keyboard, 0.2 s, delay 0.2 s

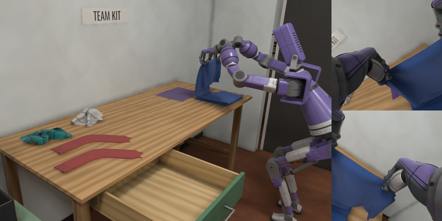R 403 404 2282, -28 94 20, -77 -35 54, 3, tips 15 32 125, 22 51 126, 2 50 127, -13 47 122. L 291 404 2129, -28 94 20, 77 35 -54, 3, tips 15 -32 125, 22 -51 126, 2 -50 127, -13 -48 122. Base. Camera 1491, 1 35 94, 100 -3 0

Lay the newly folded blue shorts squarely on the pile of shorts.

R> d13 f13 s9 x3 L> d13 f13 s9 i1 x3
